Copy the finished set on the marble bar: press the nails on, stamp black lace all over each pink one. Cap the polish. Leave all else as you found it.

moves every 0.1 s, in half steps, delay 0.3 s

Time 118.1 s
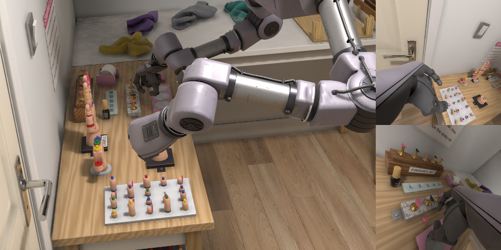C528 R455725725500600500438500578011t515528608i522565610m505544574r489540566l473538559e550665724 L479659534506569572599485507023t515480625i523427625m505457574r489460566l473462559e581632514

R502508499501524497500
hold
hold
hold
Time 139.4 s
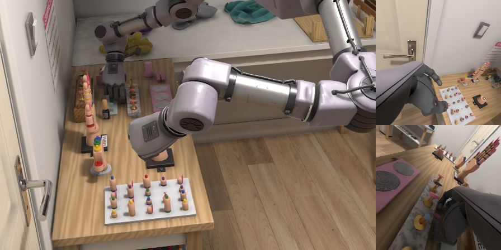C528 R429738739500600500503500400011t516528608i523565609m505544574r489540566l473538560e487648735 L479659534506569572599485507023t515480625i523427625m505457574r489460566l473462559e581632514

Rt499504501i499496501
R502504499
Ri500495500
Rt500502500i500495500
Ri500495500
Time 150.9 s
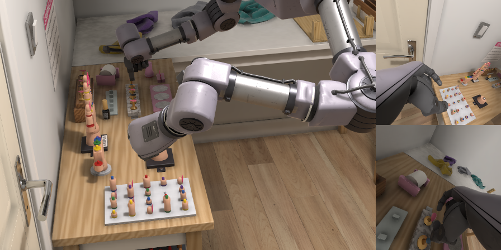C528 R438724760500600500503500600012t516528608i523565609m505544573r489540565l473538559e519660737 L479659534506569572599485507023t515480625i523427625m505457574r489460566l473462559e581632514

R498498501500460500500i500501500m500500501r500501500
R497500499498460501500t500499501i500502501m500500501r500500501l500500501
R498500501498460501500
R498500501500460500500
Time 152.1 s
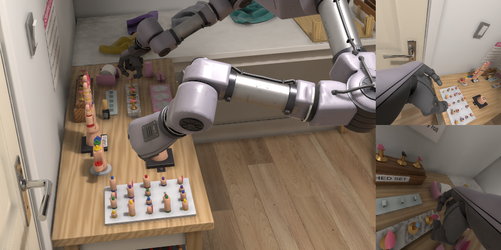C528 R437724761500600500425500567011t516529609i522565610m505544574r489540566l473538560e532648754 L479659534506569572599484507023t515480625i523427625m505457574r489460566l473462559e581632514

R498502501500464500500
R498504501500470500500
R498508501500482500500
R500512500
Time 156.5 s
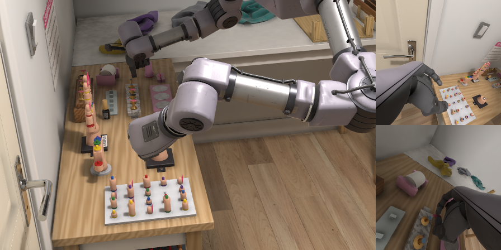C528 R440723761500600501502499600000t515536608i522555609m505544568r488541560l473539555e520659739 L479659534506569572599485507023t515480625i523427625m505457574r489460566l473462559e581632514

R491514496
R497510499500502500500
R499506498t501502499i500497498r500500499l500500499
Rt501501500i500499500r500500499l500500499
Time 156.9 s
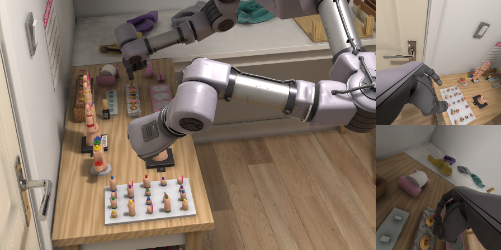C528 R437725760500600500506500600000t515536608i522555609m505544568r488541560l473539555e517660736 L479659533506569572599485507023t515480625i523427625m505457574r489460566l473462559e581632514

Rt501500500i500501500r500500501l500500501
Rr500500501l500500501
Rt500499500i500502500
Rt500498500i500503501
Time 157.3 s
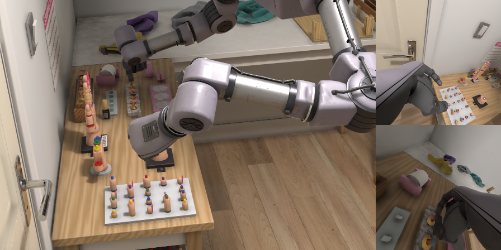C528 R437726760500600500507500600000t515536608i522554609m505544568r488541560l473539554e516661734 L479659534506569572599485507023t515480625i523427625m505457574r489460566l473462559e581632514

Rt500496500i500505501
Rt500492502i501508501m500500502r500500501l500500501
Rt500492500m500500504r500499503l500499503
Rt500496500m500500505r500499504
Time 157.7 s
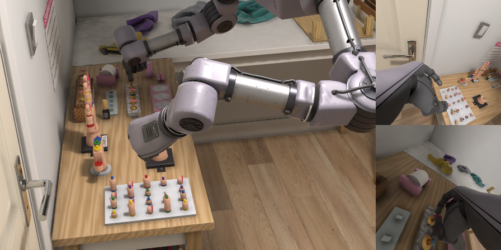C528 R437726760500600500507500600001t515534608i522557609m505544568r488541561l473539555e516661734 L479659534506569572599485507023t515480625i523427625m505457574r489460566l473462559e581632514

Ri500502500m500500504r500499504l500499503
Rt500501500m500500503
hold
hold
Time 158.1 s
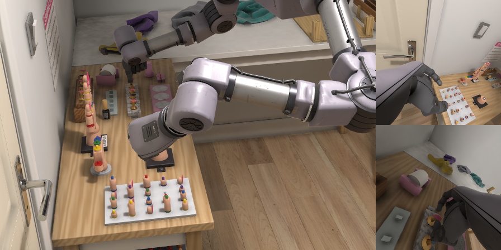C528 R437726760500600500507500600012t515527608i522564610m505544572r489540564l473538558e516661734 L479659534506569572599485507023t515480625i523427625m505457574r489460566l473462559e581632514

R501492497496500500500
R502486492488498500500
R502488487482496501500
R504494484478496501500
R503504489
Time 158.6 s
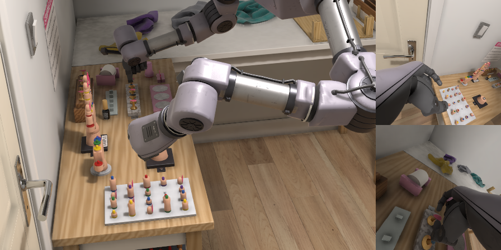C528 R437726760500600499507501600011t515528608i522564610m505544574r489540566l473537559e517661735 L479659533506569572599485507023t515480625i523427625m505457574r489460566l473462559e581632514

R500512496
R500516496
R501518495
R500520493497500499500
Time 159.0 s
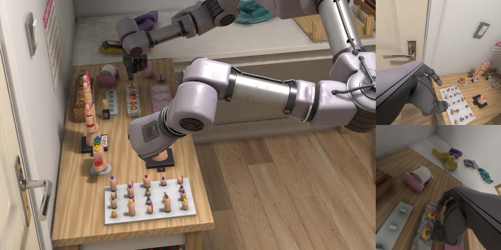C528 R438725757500599487504513599011t515528608i522564610m505544574r489540566l473537559e518658741 L479659534506569572599484507023t515480625i523427625m505457574r489460566l473462559e581632514

R500520488i500502503
R502518487
Ri500504506
R502516487i500504506
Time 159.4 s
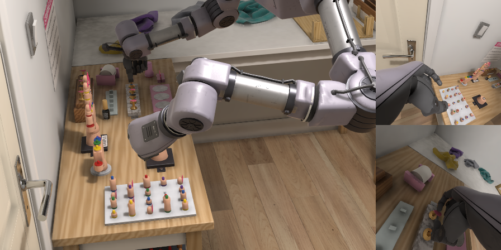C528 R437726757499599487504513599010t515528608i522562606m505544574r489540566l473537559e518659739 L479659534506569573599485507023t515480625i523427625m505457574r489460566l473462559e581632514

Ri500505507
Ri500505508
Ri500506508
Ri500506508
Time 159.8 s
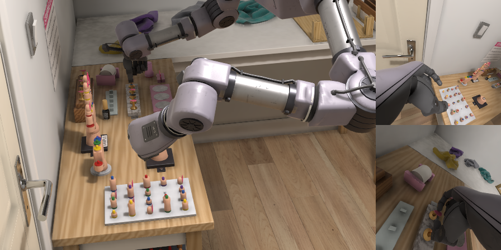C528 R437727757499599487504513599010t515528608i522563606m505544574r489540566l473537559e518659739 L479660534506569573599485507023t515480625i523427625m505457574r489460566l473462559e581632514

Ri500507508
R501516486i500508509
R502504487
R503490489i500509508
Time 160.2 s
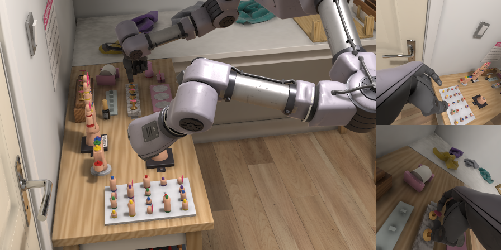C528 R437726757499599487504513599010t515528608i522562607m505544574r489540566l473537559e518659739 L479660534506569573599485507023t515480625i523427625m505457574r489460566l473462559e581632514

R514482485498502504500
R530478476501506509500
R557492458503510517500i500499498
R578510439505514525500i499494495
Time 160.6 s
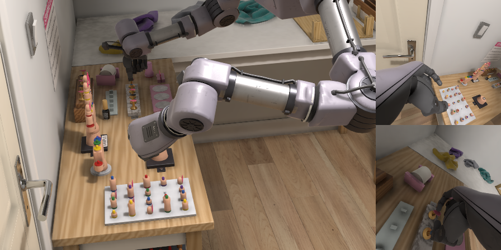C528 R437724756499599487504513599012t515528608i523566613m505544574r489540566l473537559e518658740 L479659534506569572599485507023t515480625i523427625m505457574r489460566l473462559e581632514

R591524429504516528500i499494495
R592524427504516528500
R590524428505516529500
R590524428505518529500i500499499
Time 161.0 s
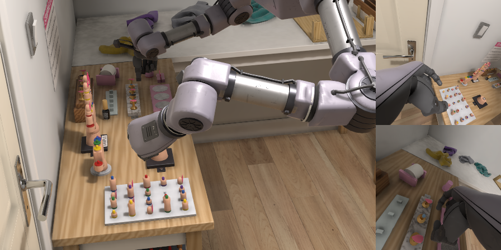C528 R448723748486598489510512599013t515528608i523569613m505544574r489540566l473537559e532658741 L478659534506569572599485507023t515480625i523427625m505457574r489460566l473462559e581632514

R590524428505518529500
R586524430506516527500
R569520444505512520500
R547514461503508517500
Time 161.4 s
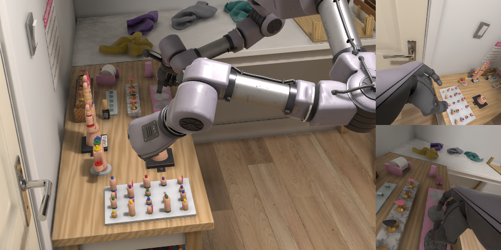C528 R466727733466594496519511597011t515528608i522565610m505544574r489540566l473537559e556663725 L479659534506569572599484507023t515480625i523427625m505457574r489460566l473462559e581632514

R521506481
R506504494499502503500
R498500501
hold
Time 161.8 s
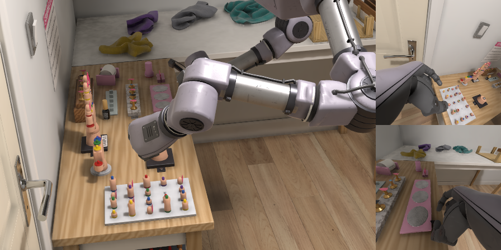C528 R480731722451587503527512596011t515528608i522564610m505544574r489540566l473537559e573661707 L479659533506569572599484507023t515480625i523427625m505457574r489460566l473462559e581632514

hold
hold
hold
R496510500501502497500
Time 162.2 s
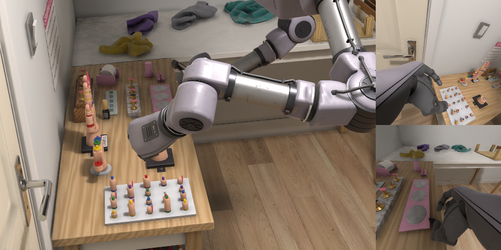C528 R481731721450586503527512595011t515528608i522564610m505544574r489540566l473537559e574661706 L479659534506569572599485507023t515480625i523427625m505457574r489460566l473462559e581632514

R490518499500502496500
R487522498500502496500
R491522501
R496520500499502498500
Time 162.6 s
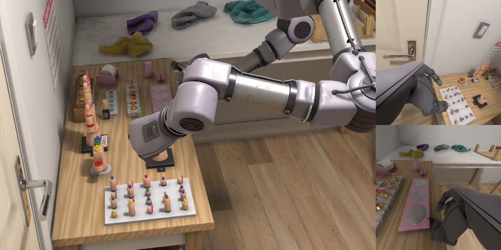C528 R481733721451587504528512595011t515528608i522564610m505544574r489540566l473537559e573661706 L479659534506569572599484507023t515480625i523427625m505457574r489460566l473462559e581632514

R497514499
R497506499
hold
hold
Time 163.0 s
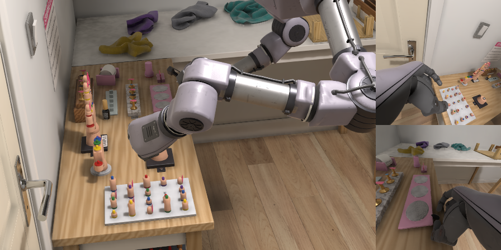C528 R479737721452588504529512595011t515528608i522564610m505544574r489540566l473537559e569663705 L479659534506569572599485507023t515480625i523427625m505457574r489460566l473462559e581632514

Rt501503500i500497500
Rt500504500i499495500
hold
Rt500503500i499495500
Rt500502500i499495500
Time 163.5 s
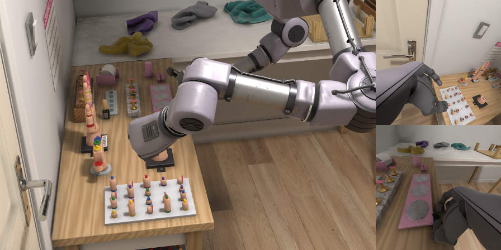C528 R479737721452588504529512595009t515529608i522563610m505544574r489540566l473537559e569664705 L479659534506569572599484507023t515480625i523427625m505457574r489460566l473462559e581632514

Rt500502500i499495500
Rt500503500i499495500
Rt500504500i499495500
Rt500504500i499495500
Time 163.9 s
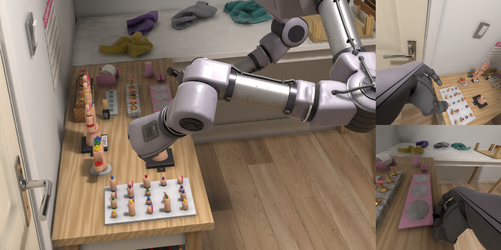C528 R479737721452588504529512595002t515533608i522556610m505544574r489540566l473537559e569664705 L479659534506569572599485507023t515480625i523427625m505457574r489460566l473462559e581632514

R500502500t501501499i500498498
Rt501504497i500496496m500500498r500500498l500500498
Rm500500497r500500497
Rt501504498i500497498m500500497l500500497
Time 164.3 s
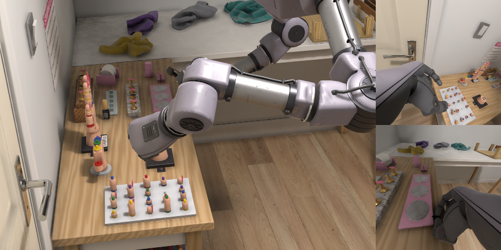C528 R479737721452588504529512595000t515534609i521553611m505544574r489540566l473537559e569664705 L479659534506569572599484507023t515480625i523427625m505457574r489460566l473462559e581632514

Rm500500497r500500497
hold
Rm500500497r500501498l500501498
hold
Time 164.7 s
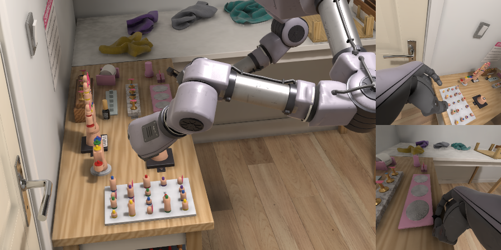C528 R479737721452588504530512595000t515534608i521553609m505544571r489540563l473537557e569664705 L479659534506569572599485507023t515480625i523427625m505457574r489460566l473462559e581632514

R500494500
R500484500
R484472512501496495500
R456464532503490485500
R431462553502486476500
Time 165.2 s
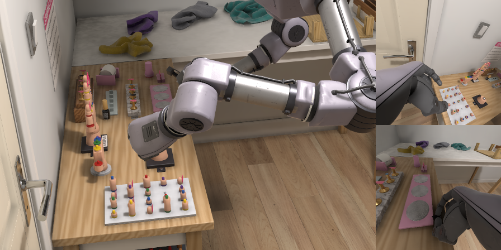C528 R479736721452588504529512595000t515534608i521553609m505544568r488541561l473538554e569664705 L479659534506569572599485507023t515480625i523427625m505457574r489460566l473462559e581632514

R415466565501482469500
R410470568502480467500
R412474567503480466500
R413474566502482467500
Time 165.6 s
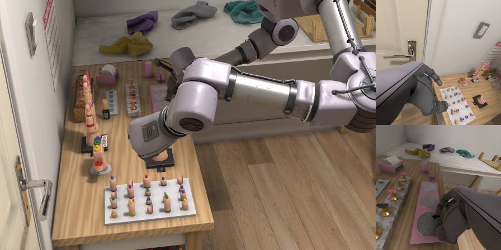C528 R469730729464593502523507597000t515534608i521553609m505544568r488541561l473538554e562665713 L479659533506569572599485507023t515480625i523427625m505457574r489460566l473462559e581632514

R412472567502482467500
R423478558502484471500
R445492541502488480500
R472502520501492490500
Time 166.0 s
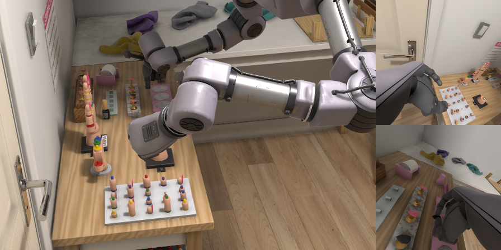C528 R451724743487599499510502599000t515534608i521553609m505544568r488541561l473538554e538665729 L479659533506569572599485507023t515480625i523427625m505457574r489460566l473462559e581632514

R491504508
R498502501502500499500
hold
hold
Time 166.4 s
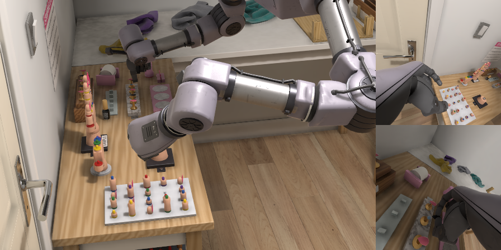C528 R442723750500600500502500600000t515534608i521553609m505544568r488541561l473538554e523663733 L479659534506569572599485507023t515480625i523427625m505457574r489460566l473462559e581632514

hold
R495506499500512500500
R488510495500524500500
R484512493500526500500
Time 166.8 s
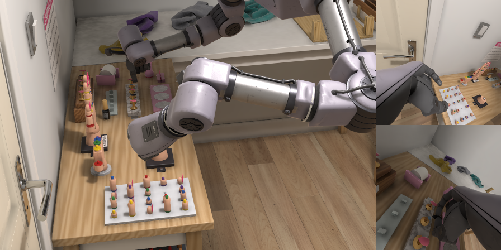C528 R442723750500600500503500600000t515534608i521553609m505544568r488541561l473538554e522663732 L479659534506569572599485507023t515480625i523427625m505457574r489460566l473462559e581632514

R488514495500522500500
R495512499500512500500
R498508501t501503499r500500499
Rt500501500i500499500r500500499
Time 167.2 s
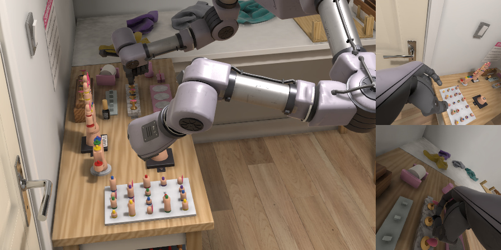C528 R439725749500600500517500598000t515534608i521553609m505544568r488541561l473538554e517665728 L479659534506569572599485507023t515480625i523427625m505457574r489460566l473462559e581632514

Rt500499500i500501500r500500501
Rr500500501
Rt500498500i500502500
Ri500502500
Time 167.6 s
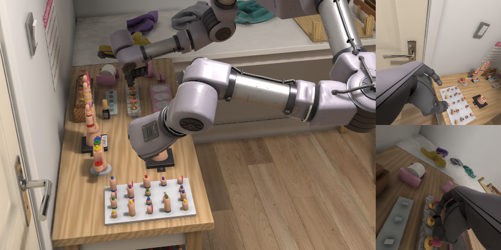C528 R439726749500600500521500598000t515534608i521553609m505544568r488541560l473538554e515665726 L479659534506569572599485507023t515480625i523427625m505457574r489460566l473462559e581632514

Rt500496500i500504500
Rt501494500i501509500m500500502r500500502l500500502
Rm500500504r500499503l500499503
Rt500498500m500500505r500499504l500499504
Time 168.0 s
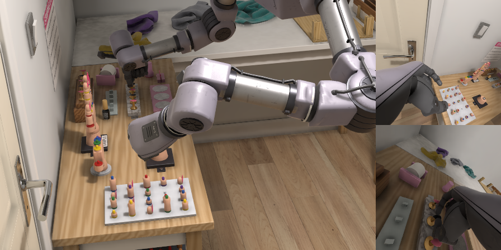C528 R439726749500600500521500598002t515533608i522555609m505544568r489541561l473538554e515665726 L479659534506569572599485507023t515480625i523427625m505457574r489460566l473462559e581632514

Rm500500504
Rr500500502l500500502
Ri500501500
Rm500500501r500500501
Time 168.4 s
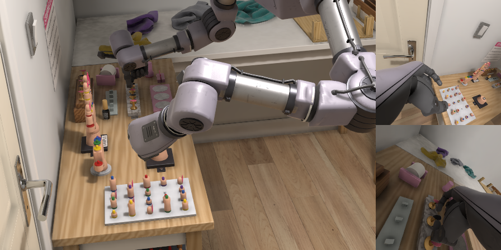C528 R439726749500600500521500598011t515528608i522564609m505543572r489540564l473537558e515665726 L479659534506569572599485507023t515480625i523427625m505457574r489460566l473462559e581632514

hold
R500498500
R501492497498498501500
R501488495494492501500
R501488490487484501500
R501492486480478502500
R501498486483480503500
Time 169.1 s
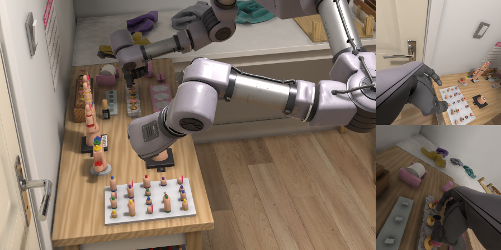C528 R439726749500600500520500598011t515528608i523565609m505543574r489540566l473538559e515665726 L479659534506569572599485507023t515480625i523427625m505457574r489460566l473462559e581632514

R501504490489486502500
R501510495494494501500
R499514498
R500516500
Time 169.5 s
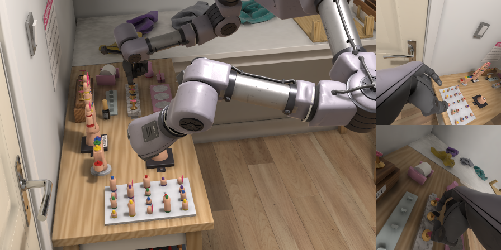C528 R439724746499599489507511599011t515528608i523565609m505543574r489540566l473538559e519663732 L479659534506569572599484507023t515480625i523427625m505457574r489460566l473462559e581632514

R501518495i500501502
R502518492
R501520490i500503505
Ri500504506
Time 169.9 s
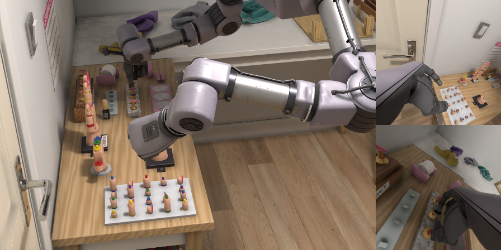C528 R439726746499599487504513599010t515528608i522562607m505543574r489540566l473538559e520663733 L479659534506569572599485507023t515480625i523427625m505457574r489460566l473462559e581632514

Ri500506507
Ri500507508
Ri500508508
Ri500508509
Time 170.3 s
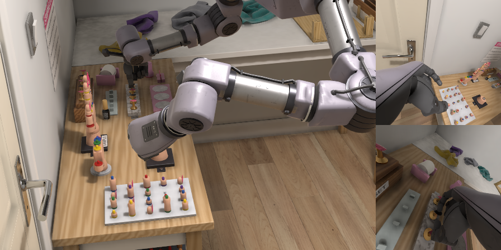C528 R439727746499599487504513599009t515528608i522561605m505543574r489540566l473538559e520663732 L479660534506569573599485507023t515480625i523427625m505457574r489460566l473462559e581632514

R502518487i501509509
Ri501510510
Ri501511510
R502518487
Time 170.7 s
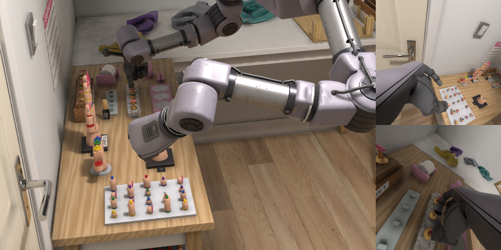C528 R439726746499599488504512599009t515528608i522561606m505543574r489540566l473538559e520663732 L479660534506569573599485507023t515480625i523427625m505457574r489460566l473462559e581632514

R503506489i501512509
R501492490496498498500t500499501i501513509
R497478488499496498500t500496500i501517506
R493468479500492500500t500492501i502520503
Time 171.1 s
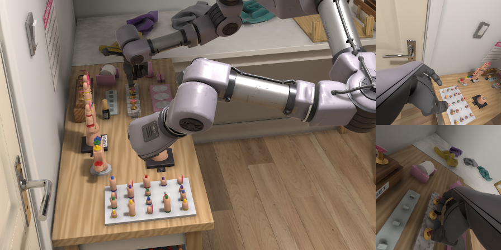C528 R439726746498599488504512599010t515528608i522562608m505543574r489540566l473538559e520663732 L479660534506569573599485507023t515480625i523427625m505457574r489460566l473462559e581632514

R477470451504480500500t500492502i501511498
R463480420507470500500t501495501i500497495
R457486398510466501500t500498499i499491495
R458486399511466503500
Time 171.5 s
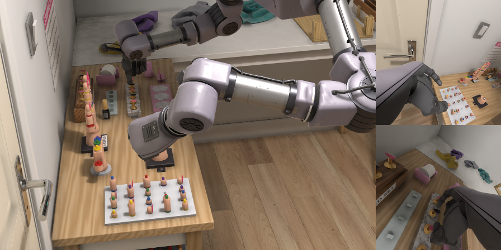C528 R438720742499599488500512599025t515523609i524581615m505543574r489540566l473538559e520663733 L479659534506569572599484507023t515480625i523427625m505457574r489460566l473462559e581632514

R460486406511466503500t500500499
R461488412508466502500
R470492427507474500500
R479494452505482501500
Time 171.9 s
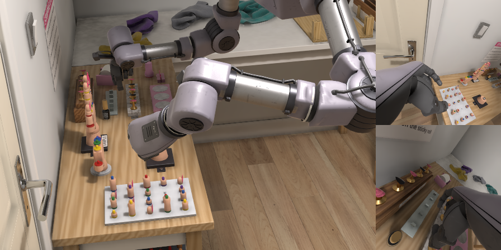C528 R429717722501600495475505597025t515519608i523574610m505543574r489540566l473538559e517670714 L479659533506569572599484507023t515480625i523427625m505457574r489460566l473462559e581632514

R489498476
R499500494
hold
hold
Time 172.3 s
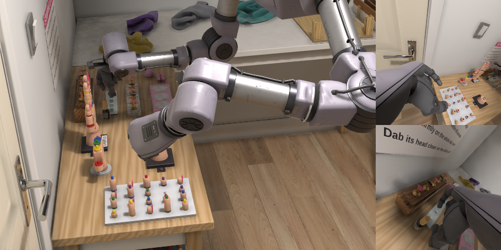C528 R424715709500600500459500591025t515519608i523574610m505543574r489540566l473538559e515672699 L479659533506569572599485507023t515480625i523427625m505457574r489460566l473462559e581632514

hold
R492516493
R486534487
R489544488
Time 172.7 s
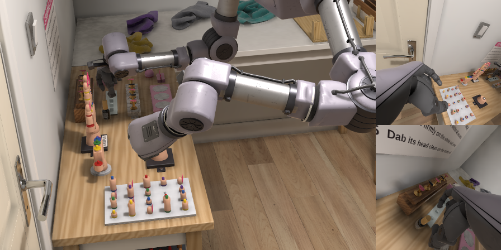C528 R424715708500600500459500591025t515519608i523574610m505543574r489540566l473538559e515672698 L479659534506569572599485507023t515480625i523427625m505457574r489460566l473462559e581632514

R496540498
R501526502
hold
hold
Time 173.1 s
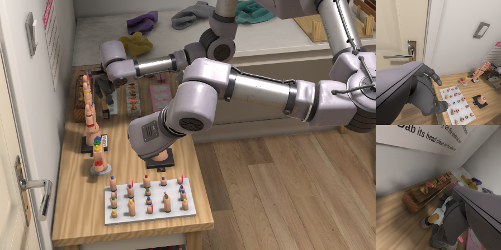C528 R422722706500600500459500591025t515519608i523574610m505543574r489540566l473538559e513672695 L479659533506569572599485507023t515480625i523427625m505457574r489460566l473462559e581632514

Rt500501500i500498499
Rt500505500i499495499
hold
Ri499495500
Rt500502500i499496500
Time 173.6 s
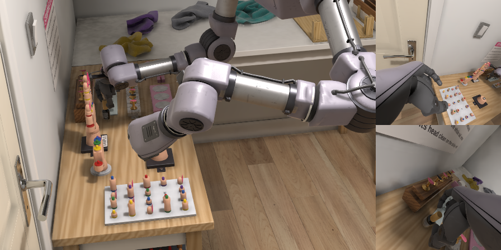C528 R422724707500600500459500591023t515520608i523573609m505543574r489540566l473538559e513672695 L479659534506569572599485507023t515480625i523427625m505457574r489460566l473462559e581632514

Ri500496500
Rt500502500i500496500
Rt500502500i500496500
Rt500503500i500496500
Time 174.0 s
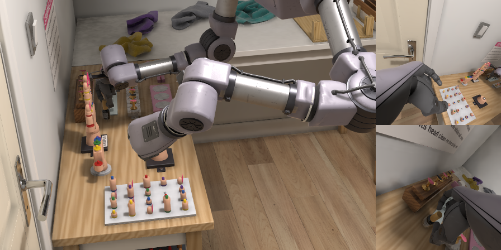C528 R422724707500600500459500591016t515525608i523567609m505543574r489540566l473538559e514672695 L479659534506569572599485507023t515480625i523427625m505457574r489460566l473462559e581632514

Rt500503500i500496500
Rt500504500i500496500
Ri500496500
Rt500504500i500496500
